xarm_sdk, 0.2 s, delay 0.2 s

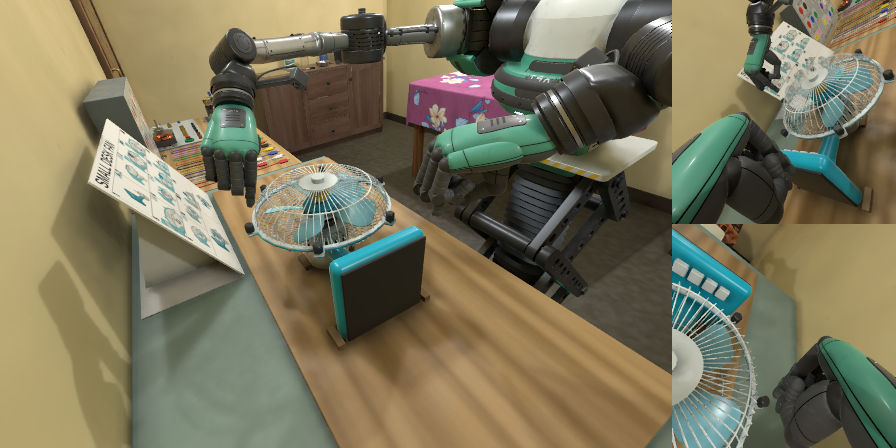R 690 -84 1016, 18 1 -98, 32 95 6, 0, tips 22 45 81, 17 50 125, 6 43 75, -10 40 67, -22 39 60. L 507 138 1035, 16 -21 -96, -63 73 -27, 0, tips 22 -44 81, 18 -48 125, 6 -44 75, -10 -40 66, -22 -39 60. Base. Camera 762 363 1246, -36 -74 -57, -86 49 -9
right.set_servo_cartesian([690.2, -83.8, 1015.6, 176.2, 9.4, 160.9])
right.set_gripper_position(0)
right.move_thumb(21.8, 45.2, 80.7)
right.move_index(17.2, 49.8, 125.1)
right.move_middle(6.1, 43.1, 74.6)
right.move_ring(-9.5, 39.8, 66.6)
right.move_little(-22.2, 38.6, 60.3)
left.set_servo_cartesian([507.1, 137.5, 1034.7, -164.5, -0.6, -139.7])
left.set_gripper_position(0)
left.move_thumb(21.5, -44.5, 80.7)
left.move_index(17.6, -47.9, 124.6)
left.move_middle(6.0, -43.5, 74.6)
left.move_ring(-9.6, -40.1, 65.8)
left.move_little(-22.2, -38.8, 59.6)
base.move(0.0, 0.0, 0.0)

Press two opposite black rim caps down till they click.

right.set_servo_cartesian([650.7, -174.0, 1018.8, 156.5, 0.0, 142.0])
right.move_thumb(21.4, 44.6, 80.6)
right.move_index(17.4, 47.5, 124.9)
right.move_middle(6.2, 42.8, 74.7)
right.move_ring(-9.5, 39.7, 66.3)
right.move_little(-22.2, 38.5, 59.6)
left.set_servo_cartesian([501.1, 60.2, 1011.5, -151.2, -4.0, -140.7])
left.move_thumb(20.7, -44.1, 80.4)
left.move_index(17.6, -47.7, 124.5)
left.move_middle(6.0, -44.0, 74.1)
left.move_ring(-9.6, -40.1, 65.7)
left.move_little(-22.2, -38.8, 59.5)
base.move(0.1, 0.1, 0.0)
